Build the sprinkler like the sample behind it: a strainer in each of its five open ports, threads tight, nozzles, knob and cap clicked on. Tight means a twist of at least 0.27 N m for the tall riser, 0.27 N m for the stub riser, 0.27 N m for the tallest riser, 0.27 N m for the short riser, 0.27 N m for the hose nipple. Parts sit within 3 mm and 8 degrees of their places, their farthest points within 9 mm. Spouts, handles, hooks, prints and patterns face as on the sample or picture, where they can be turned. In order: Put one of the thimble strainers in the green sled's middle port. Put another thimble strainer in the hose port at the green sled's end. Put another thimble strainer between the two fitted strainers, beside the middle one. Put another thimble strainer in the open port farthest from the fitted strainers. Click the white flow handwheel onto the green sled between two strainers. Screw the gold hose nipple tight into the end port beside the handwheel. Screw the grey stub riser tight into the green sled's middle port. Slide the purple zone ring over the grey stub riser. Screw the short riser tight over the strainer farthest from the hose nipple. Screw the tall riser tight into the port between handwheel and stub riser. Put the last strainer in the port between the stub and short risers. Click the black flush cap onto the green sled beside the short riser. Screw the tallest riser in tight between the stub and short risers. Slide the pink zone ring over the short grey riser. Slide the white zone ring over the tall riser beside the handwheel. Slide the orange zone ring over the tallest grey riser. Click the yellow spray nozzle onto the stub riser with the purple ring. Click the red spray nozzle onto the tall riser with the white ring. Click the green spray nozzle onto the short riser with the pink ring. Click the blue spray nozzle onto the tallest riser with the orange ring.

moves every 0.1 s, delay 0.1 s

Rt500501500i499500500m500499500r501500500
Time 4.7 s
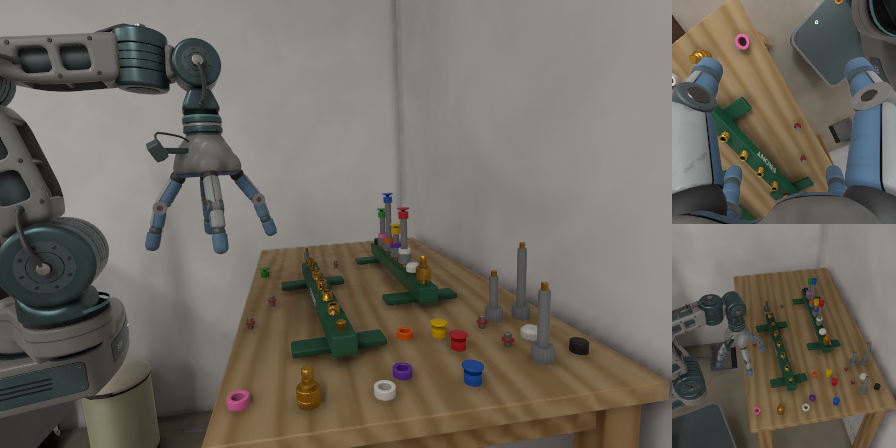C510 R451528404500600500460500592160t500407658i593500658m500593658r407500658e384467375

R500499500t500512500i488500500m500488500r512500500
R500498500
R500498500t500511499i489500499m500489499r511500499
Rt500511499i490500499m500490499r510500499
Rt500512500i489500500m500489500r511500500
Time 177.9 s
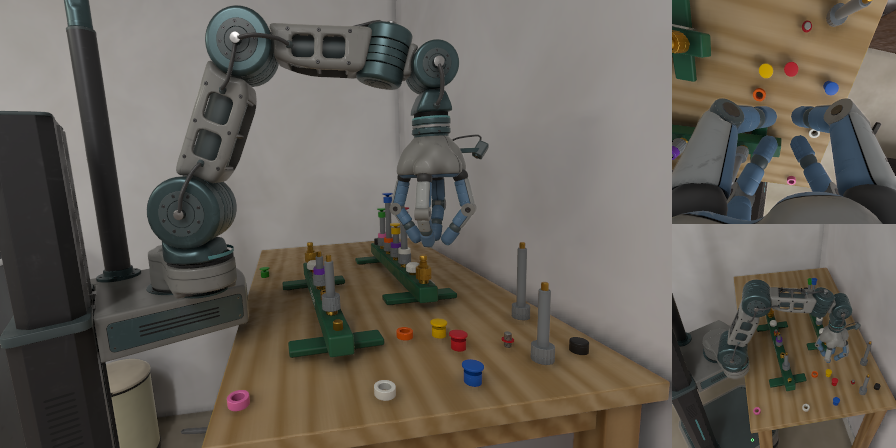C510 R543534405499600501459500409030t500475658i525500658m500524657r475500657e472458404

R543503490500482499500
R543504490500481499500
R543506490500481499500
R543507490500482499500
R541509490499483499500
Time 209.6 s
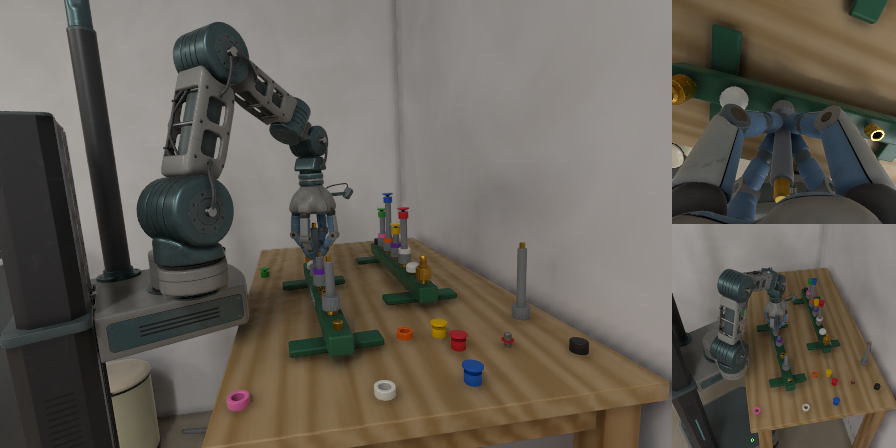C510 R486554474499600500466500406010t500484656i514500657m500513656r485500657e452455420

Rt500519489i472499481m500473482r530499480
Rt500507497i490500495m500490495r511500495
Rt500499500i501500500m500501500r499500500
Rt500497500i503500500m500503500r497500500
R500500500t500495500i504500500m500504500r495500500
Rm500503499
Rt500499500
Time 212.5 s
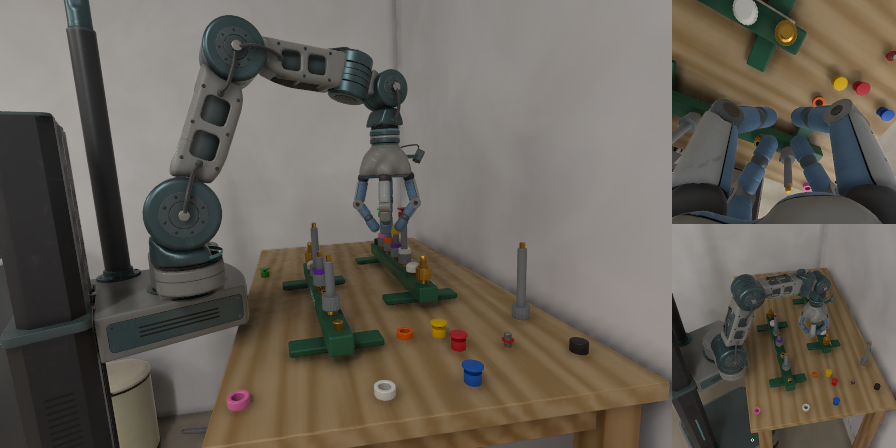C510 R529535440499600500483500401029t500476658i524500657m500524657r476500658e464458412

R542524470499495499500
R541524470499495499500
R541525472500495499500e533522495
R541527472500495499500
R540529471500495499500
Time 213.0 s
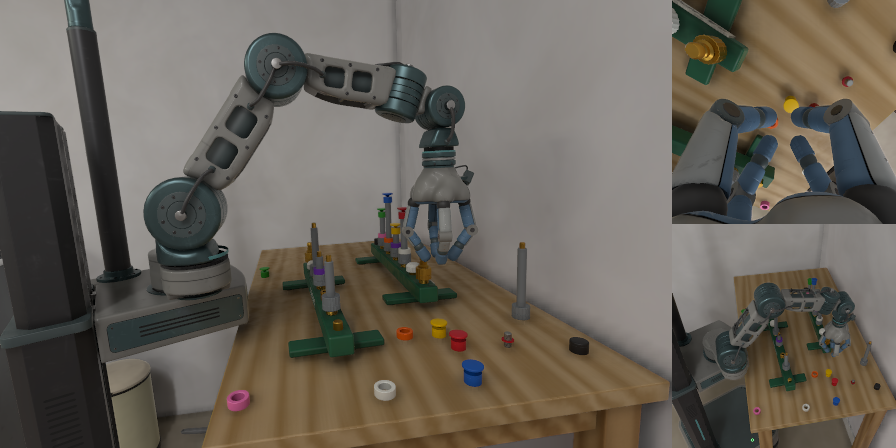C510 R551548423499600500493500400029t500476658i524500657m500524657r476500658e482467410

R540530473500495499500
R538531474500495499500
R533531477499496499500
R521529485499498499500
R510525494e510517498
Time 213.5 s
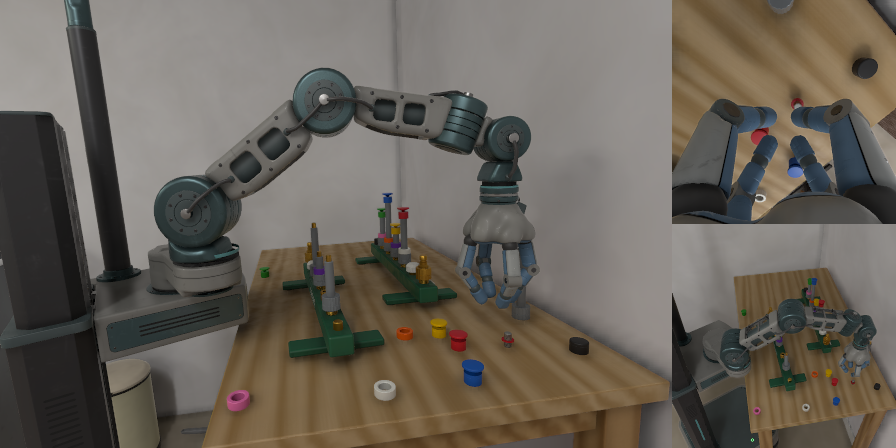C510 R571565406499600500502500400029t500476658i524500657m500524657r476500658e503483406

R504514499500499498500
hold
hold
hold
R499508500
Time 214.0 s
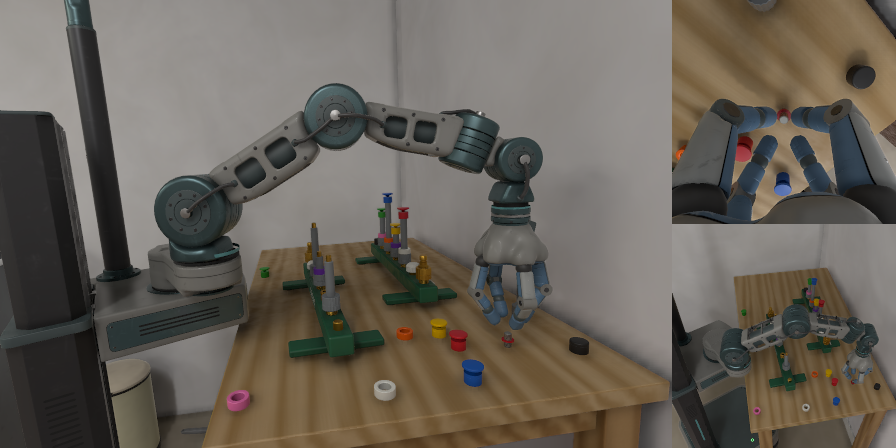C510 R573570405500600500503500400029t500476658i524500657m500524657r476500658e504485405

R499516499
R499520500
R500517500
R500510500
R500503500
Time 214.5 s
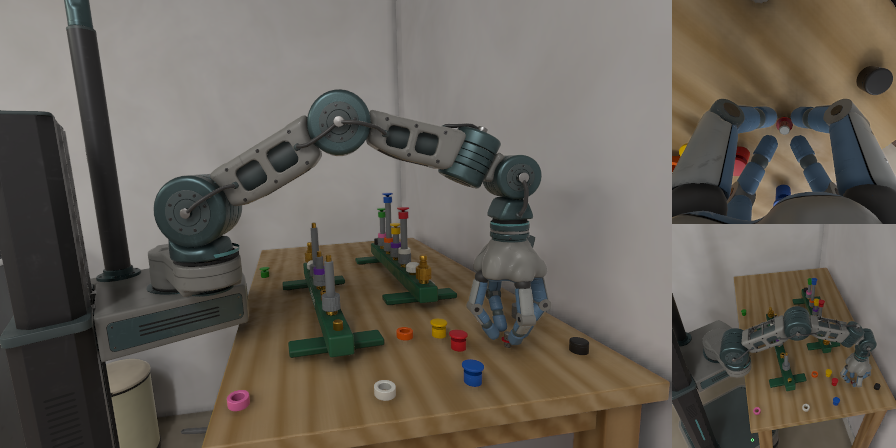C510 R573578405500600500503500400029t500476658i524500657m500524657r476500658e505488405

hold
Rt500506500i494500500m500495500r507500500
Rt500505499i495500499m500495499r505500498
Rt500513494i481500491m500481491r520500490
Rt500505500i495500500m500496500r505500500
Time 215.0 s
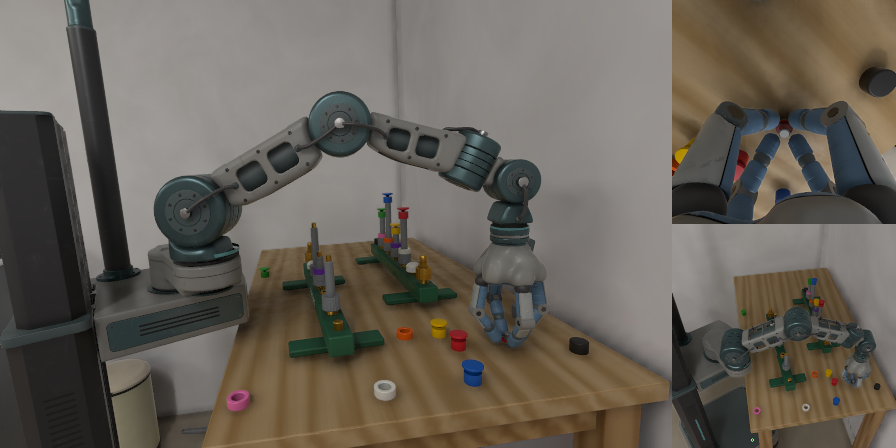C510 R573579405500600500503500400015t500483656i517500656m500517655r484500655e505488405

Rt500501502i499500502r501500502
Rt500501500i495500498m500496499r504500498
Rt500513491i477500485m500478486r522500485
Rt500512491i479500486m500479487r521500486
Rt500514492i477500486m500479487r522500486
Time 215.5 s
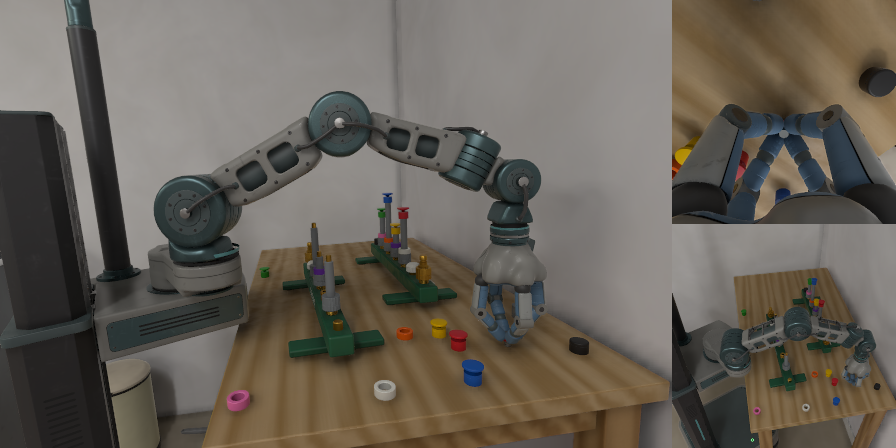C510 R573579405500600500503500400007t500487655i513500655m500512654r488500655e505488405

Ri477500486m500479487r522500486
Ri476500485m500478486r523500485
Rt500514492i475500483m500477485r524500484
Rt500515492i474500483m500476485r525500484
R500498500t500516491i473500481m500475483r526500482
R498488501
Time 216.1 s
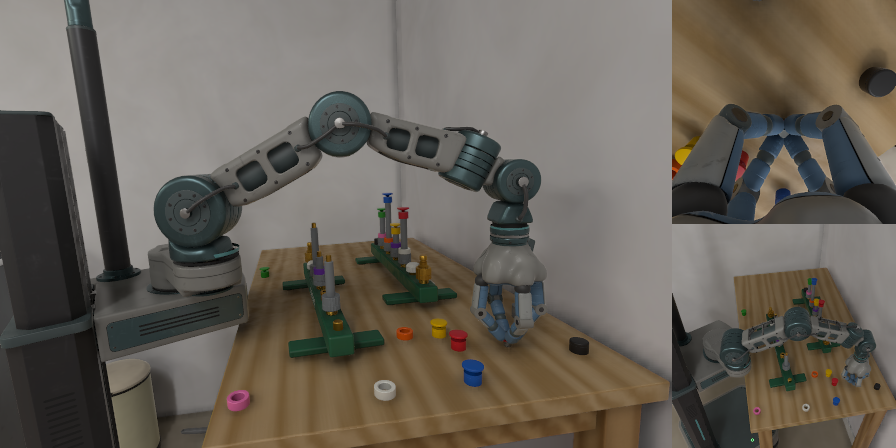C510 R573579405500600500503500400006t500487654i513500655m500512654r488500655e505488405

R495477502500499500500t500517490i471500480m500473481r528500481
R483470506500496501500i470500479m500472481r529500480
R470468510500493501500t500518489i469500478m500471479r530500479
R460470513500491500500i469500476m500470478r531500477e462471499
R455473515500490500500t500519488i468500476m500469477r532500476e458473499
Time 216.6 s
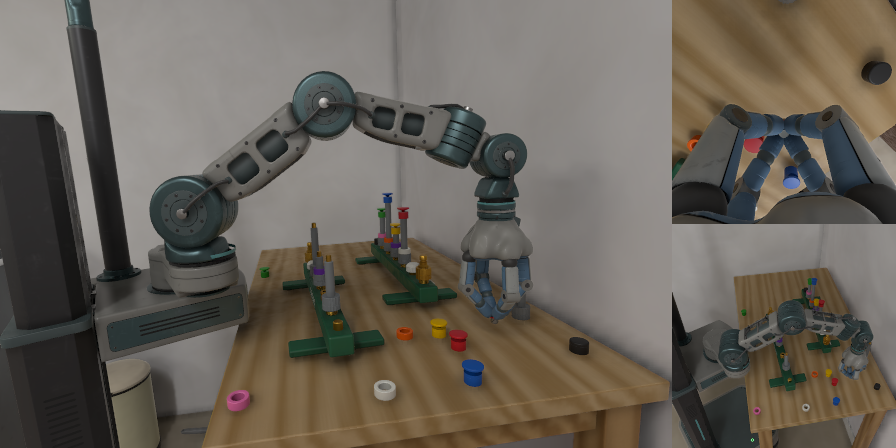C510 R566567408500600500509500400006t500487654i513500655m500512654r488500655e497479406

R453477516500489501500t500520487i467500474m500469476r533500475e459474500
R453480517500489501500i466500474m500468475r533500474e459476500
R452482517500489501500t500521486i465500472m500467474r534500473
R451483517500489501500m500466473r535500472
R450485517500488501500t500522485i464500470m500465472r536500471
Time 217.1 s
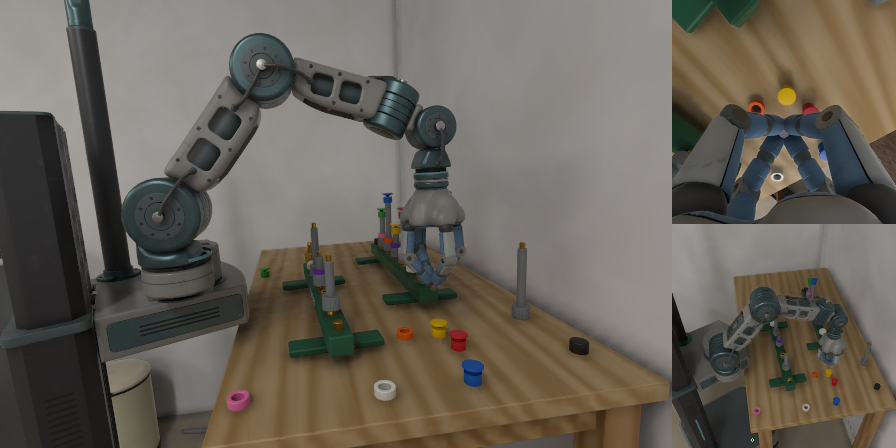C510 R541554417501600500528499404005t500487654i512500655m500512654r488500655e474465406

R450487518500488501500
R450488518500488501500t500523485i462500468m500464470r537500469
R450490518500488501500
R450493517500488502500
R450497517501489502500
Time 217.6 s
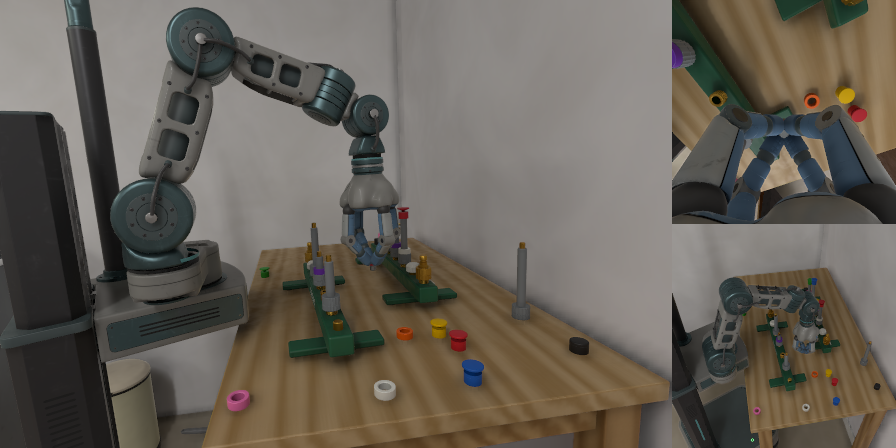C510 R515547428501600499549499413005t500488654i512500655m500512654r488500655e451455406

R455504516501490501500
R462510514500491501500
R476516509500494501500
R491519504e500503505
R498513501
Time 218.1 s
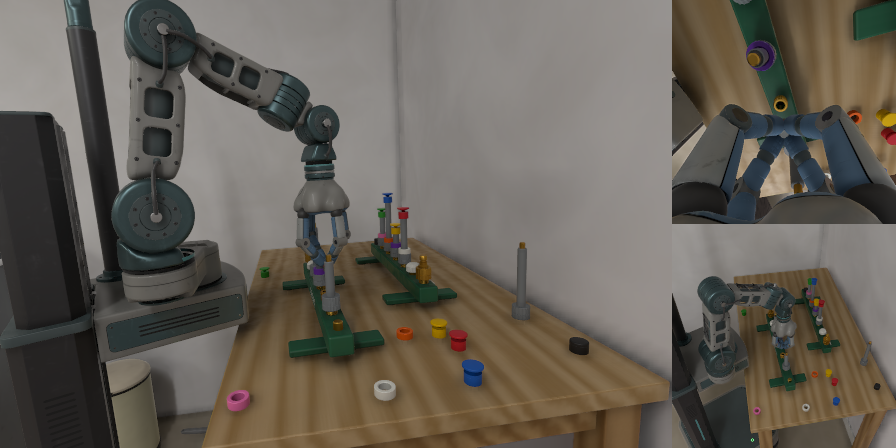C510 R494550436501600500563499422005t500488654i512500655m500512654r488500655e438453404

hold
hold
hold
R500510500
R500519500
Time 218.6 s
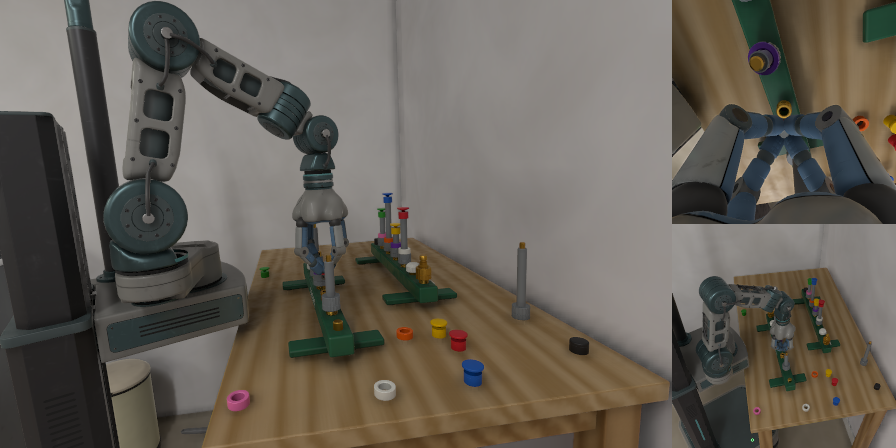C510 R493554437500600500563500422005t500488654i512500655m500512654r488500655e439454405

R501519501
R500514500
R500511500
R500509500t500522486m500463469r538500468
R500505500
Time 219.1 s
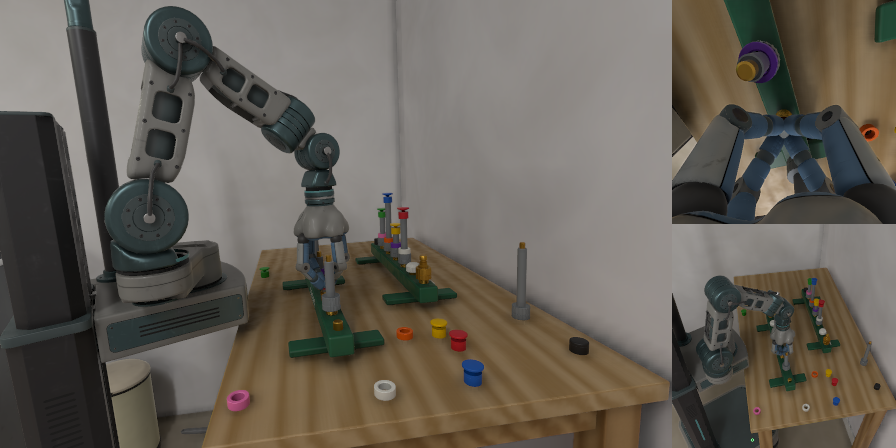C510 R493562437500600500563500422005t500488654i512500655m500512654r488500655e443455407

hold
R500501500
hold
Rt500517490i470500477m500470478r530500477
Rt500506497i489500494m500489494r511500494
Rt500499500i501500500m500501500r499500500
Rt500497500i503500500m500503500r497500500
Rt500495500i505500500m500504500r496500500
hold
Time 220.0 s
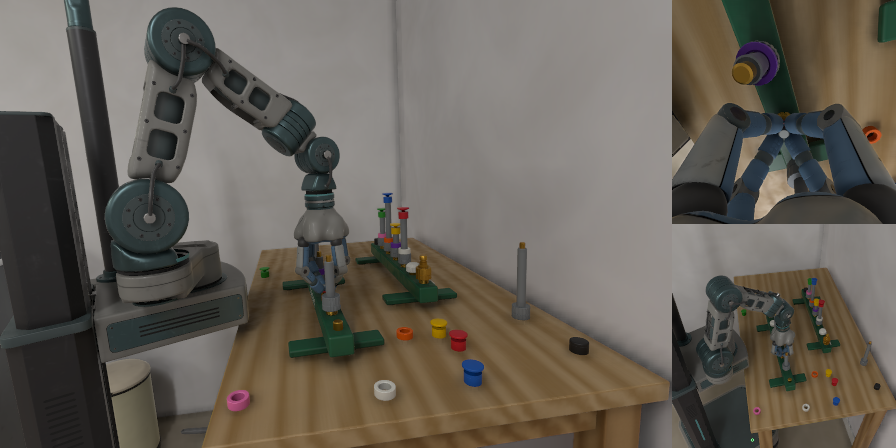C510 R493564437500600500563500422011t500485655i515500655m500515655r485500655e443455408

Rt500498500
Rt500498501i503500501m500504501r496500501
Rt500496502i504500502m500505502r495500502
Rt500495502i505500502m500505502r495500502
Rm500504501r496500501
Rm500503501
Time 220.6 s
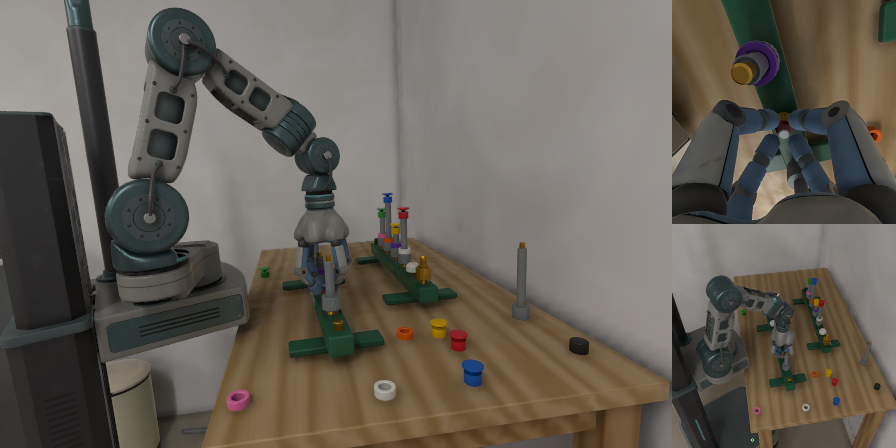C510 R493564437500600500563500422023t500479656i521500657m500521657r479500657e444455408

Ri502500500r498500500
R500498500t500494500i506500500m500506500r494500500
R501486500m500506500
R504473499
R514464495
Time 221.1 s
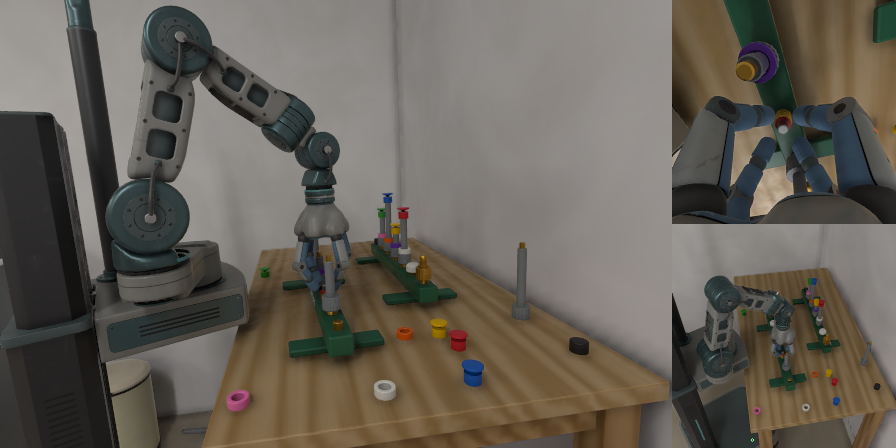C510 R494560437500600500563500423037t500472657i527500657m500528657r473500657e442454407

R527462491500499500500
R540471488500498499500
R548482486499498499500
R552491484499498499500
R553497483
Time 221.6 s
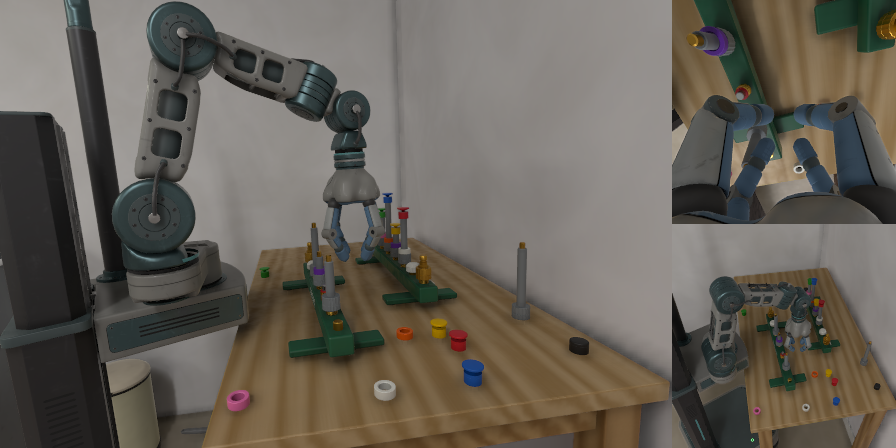C510 R512544430501600500565499424039t500471657i529500657m500529657r471500657e446454405

R553501483500499498500
R553505484500498497500e539515504
R553508484499498497500e540518504
R553510483499498497500
R553512484
